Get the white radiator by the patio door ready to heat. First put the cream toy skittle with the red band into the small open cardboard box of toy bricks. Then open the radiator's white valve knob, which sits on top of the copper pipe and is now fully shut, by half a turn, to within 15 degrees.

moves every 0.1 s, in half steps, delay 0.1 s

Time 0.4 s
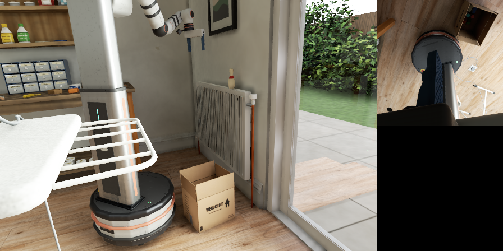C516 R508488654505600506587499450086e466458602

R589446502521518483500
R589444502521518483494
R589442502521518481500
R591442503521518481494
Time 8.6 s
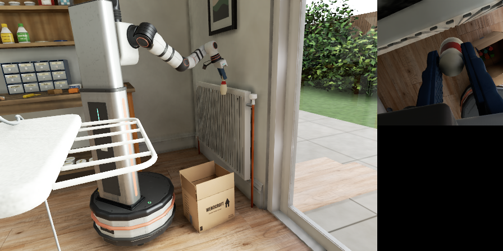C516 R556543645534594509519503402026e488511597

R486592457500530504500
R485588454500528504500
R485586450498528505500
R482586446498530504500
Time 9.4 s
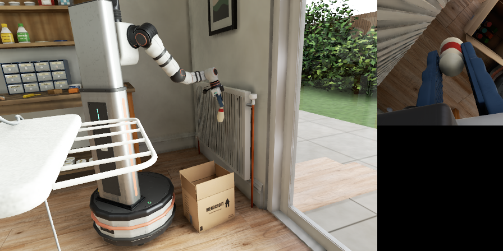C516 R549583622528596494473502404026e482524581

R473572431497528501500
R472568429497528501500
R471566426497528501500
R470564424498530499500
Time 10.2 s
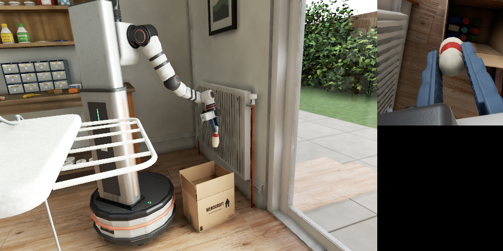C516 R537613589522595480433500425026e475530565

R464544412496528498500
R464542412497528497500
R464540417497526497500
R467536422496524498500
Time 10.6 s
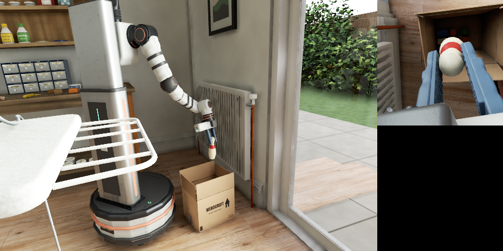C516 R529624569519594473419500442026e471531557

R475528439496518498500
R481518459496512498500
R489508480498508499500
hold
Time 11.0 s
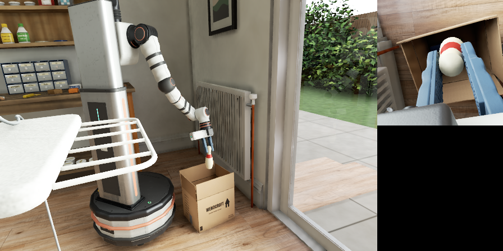C516 R524629557517594469412500453026e470531555

hold
hold
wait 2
R502498501
hold
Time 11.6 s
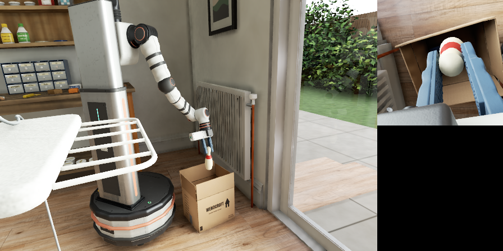C516 R524629557517594469412500453026e470531555

hold
R499500502
hold
hold
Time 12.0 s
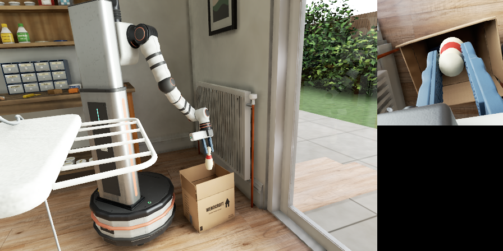C516 R525630557517594469412500453026e470531556

R499502502
R499508502e501510498
R499514502e500520496
R500522500e500526496
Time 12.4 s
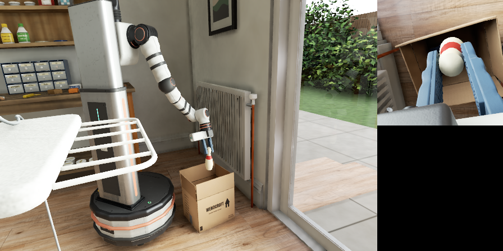C516 R525631557516594469412500453026e470534555

R500528500e501530498
R500534500e500536500
R499540502e502540505
R499546502e503542512
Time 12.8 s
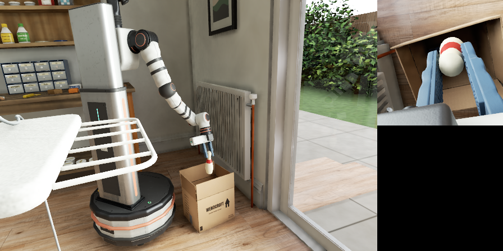C516 R525638557517594469412500453026e470541556

R499550502e505540518
R498546499e503540512
R497538501e501540503
R497536501e500538500
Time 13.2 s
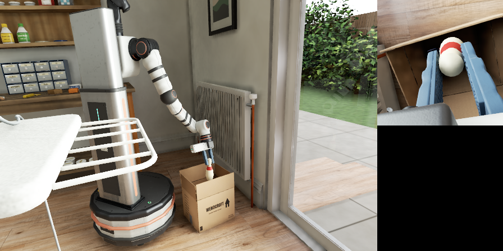C516 R525649557517594469412500453026e471551558

R500534500e499538497
R500536500e501540498
R500540500e501540503
R499538502e501540498
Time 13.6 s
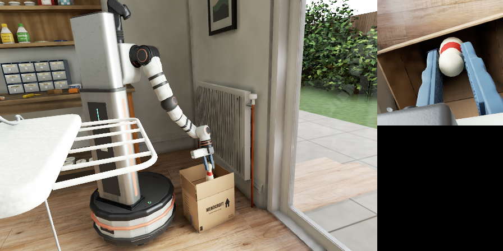C516 R525658557517594469412500453026e471559558

R499538502e500540500
R498538499e500540500
R499540502e501540503
R500540500e500540500
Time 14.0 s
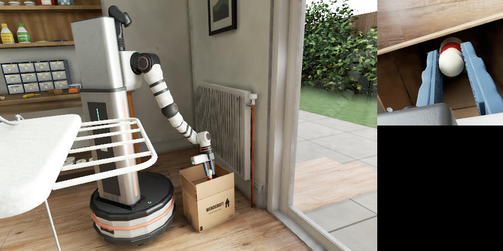C516 R525667557517594469412500453026e471568558

R500540500e502542501
R498538499e501540498
R499538502e500540500
R499540502e501540503
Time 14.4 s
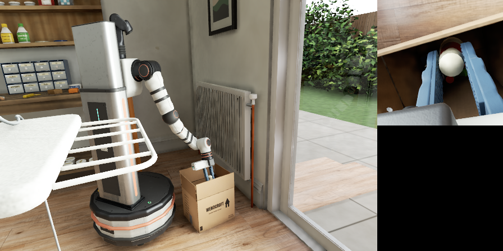C516 R525676557517594469412500453026e471578558

R500540500e500540500
R498540499e500540500
R498538499e500540500
R499536502e501540498
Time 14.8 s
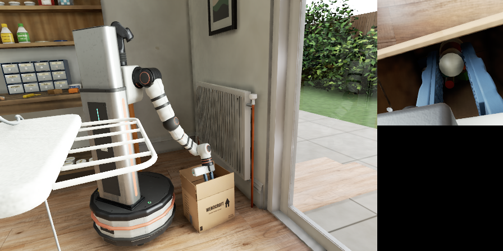C516 R525685557517594469412500453026e471587558

R500538500e500540500
R500540500e501540503
R499538502e501540498
R499540502e501540503
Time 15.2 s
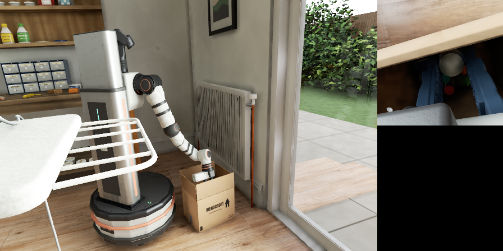C516 R525694557517594469412500453026e471596558

R500540500e501540503
R500536500e500540496
R498536499e499540497
R500538500e501538503
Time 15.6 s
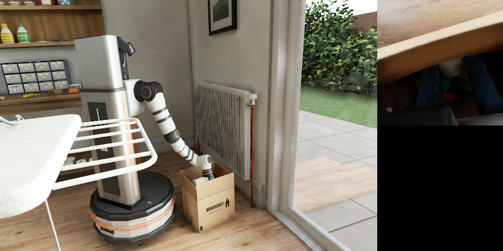C516 R525703557517594469412500453026e471605558

R500538500e502538501
R500536500e501540498
R500536500e501540498
R500538500e501540498
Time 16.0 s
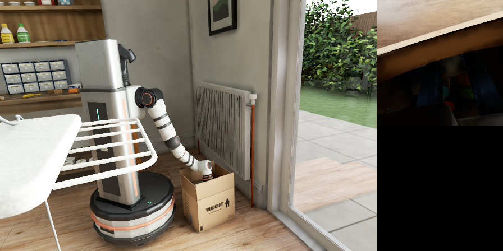C516 R525712557517594469412500453026e471614558

R500534500e498540490
R499526502e495540481
R500520500e499528488
R500514500e500516500
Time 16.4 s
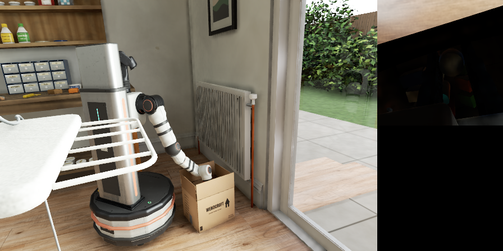C516 R525719558517594469412500453026e470622555

R498508499e500506504
hold
hold
hold
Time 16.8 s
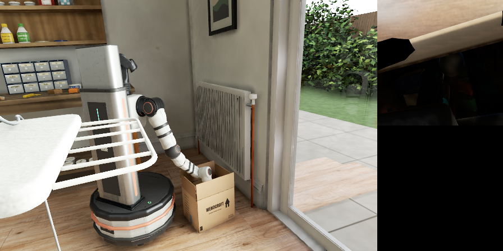C516 R525721557517594469412500453026e470623555

R500500500500500500516
hold
hold
hold
hold
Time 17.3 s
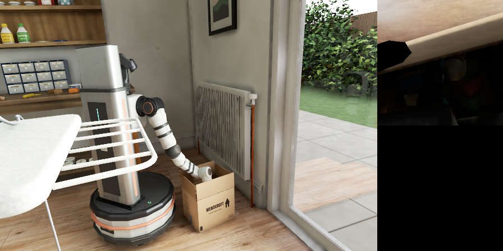C516 R525721557516594469412500453042e470623555

hold
R502496501
R507492505
R507494505
hold
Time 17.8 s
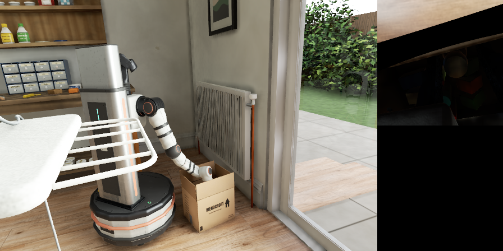C516 R526720558517594469412500453042e471622555

R500498500
hold
hold
R498498499
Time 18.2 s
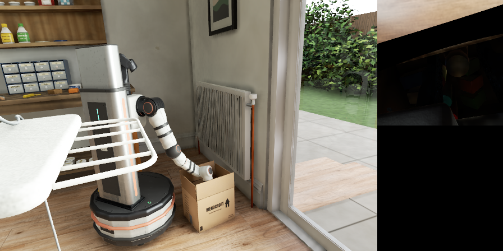C516 R526720558516594469412500453042e471622555

R498492499e500492500
R500484500e501484503
R500476500e500476504
R500468500e501468503
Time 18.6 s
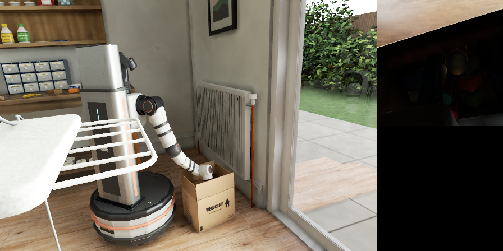C516 R526716558516594469412500453042e471619555

R500460500e500462500
R499454502e498460495
R498448499e497458486
R498452499e498458490
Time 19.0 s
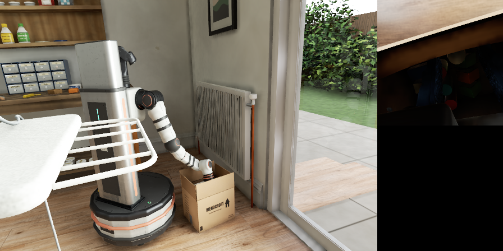C516 R526706558516594469412500453042e471610553

R500458500e500460500
R500460500e501460503
R500460500e501460503
R500462500e500460504
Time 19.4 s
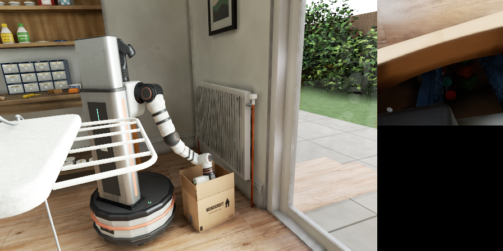C516 R526697558516594469412500453042e471601553

R500460500e501460503
R500458500e500460500
R500460500e500460500
R498462499e501462503
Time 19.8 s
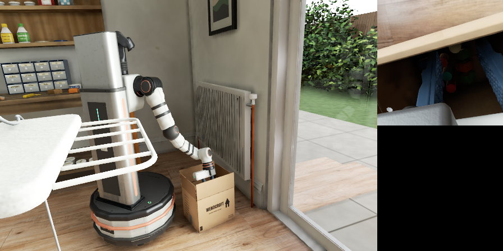C516 R526688558516594469412500453042e471592553

R497462501e500462504
R499458502e500460500
R500458500e502460501
R500458500e500460500
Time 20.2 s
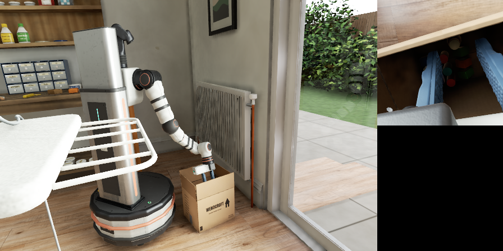C516 R526679558516594469412500453042e471583553

R500460500e501460503
R500462500e502460505
R499460502e501460503
R499458502e500460500
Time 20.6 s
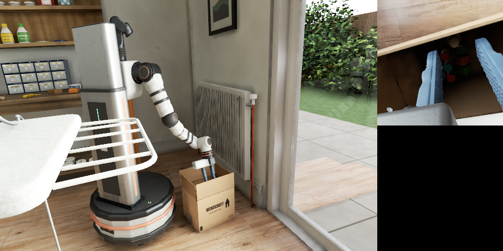C516 R526670558516594469412500453042e471574553

R498458499e500460500
R498460499e499460502
R500462500e501460503
R500460500e502460501
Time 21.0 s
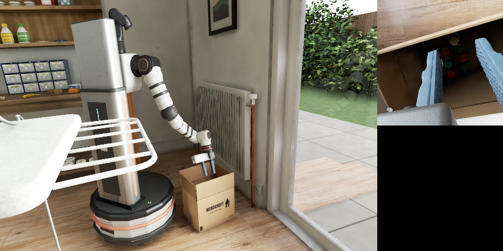C516 R526661558516594469412500453042e471565553

R499458502e500460500
R499460502e500460500
R500462500e501462503
R500462500e501462503
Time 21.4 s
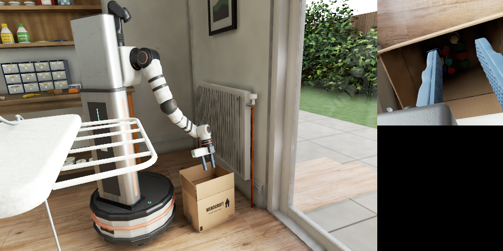C516 R526652558516594469412500453042e471557553

R500464500e502462505
R497470501e503462514
R497478501e504468517
R499486502e502482510
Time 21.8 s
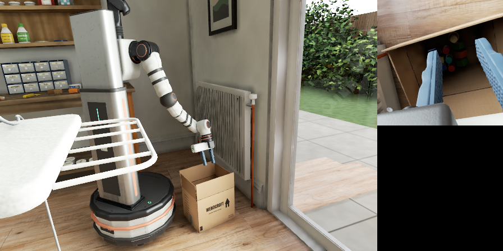C516 R526646558517594469412500453042e471549555

Re502494501
R500496500
hold
hold
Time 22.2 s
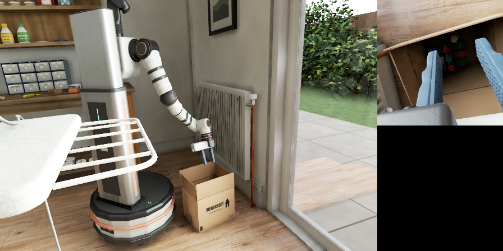C516 R526645558516594469412500453042e471548555

hold
R511476509499494497500
R526450520497486497503
R537432529495482496500
R546420533494480493505
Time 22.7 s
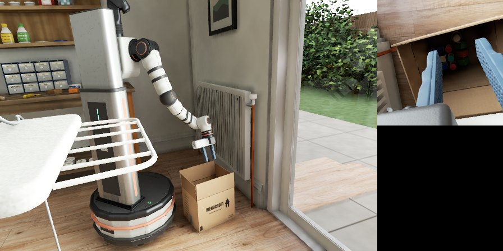C516 R530638561520593469415501447044e472547550

R549412537495478491500
R549412539495478491500
R549412537494478493500
R551412538494476493504
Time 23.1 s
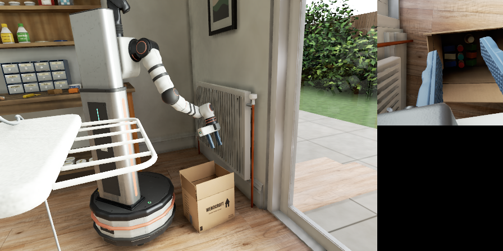C516 R540619569530590470425503434047e477543545

R550410540495476491500
R550410540493478490500
R550410540492478492500
R550412540494478493504
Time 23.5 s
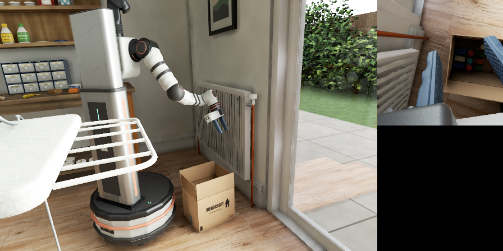C516 R551600578541587472438504422051e484539545

R550410540495478491500
R549410539495478491500
R549412539495478491500
R549412539495478491504
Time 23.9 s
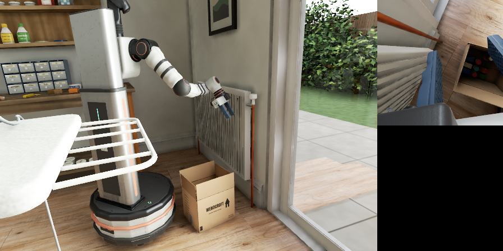C516 R563580586550584477453503412055e492534548

R548412541495478491500
R548412541495478491500
R547412538495476491500
R545416537495476491500
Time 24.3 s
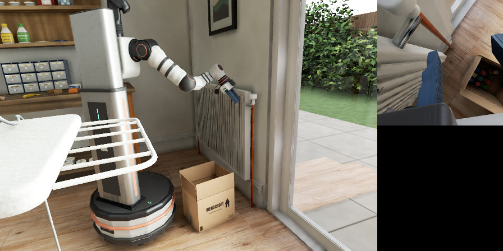C516 R574561595558580483469502405059e498529556

R542434529496472494500
R536458522498466495500
R526488509500464496500
R516512498499464497500
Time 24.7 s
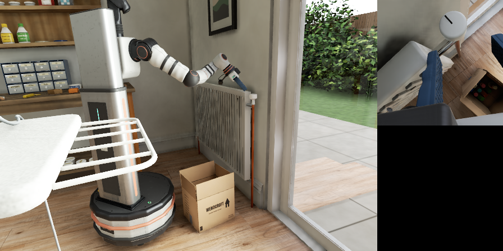C516 R583549601563577495493500400059e502524555

R511522494501464498500
R510524493503464499500
R507524494500462500500
R505526493500462500500
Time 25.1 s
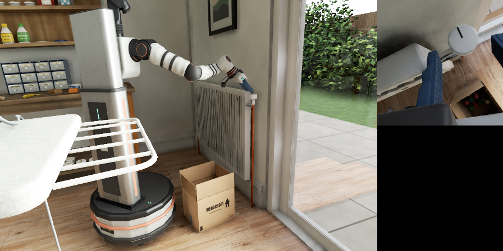C516 R586553599563576513520500402059e505512541

R505526493502466501500
R504522495501470503497
R503516497499476502500
R501510498500482500496
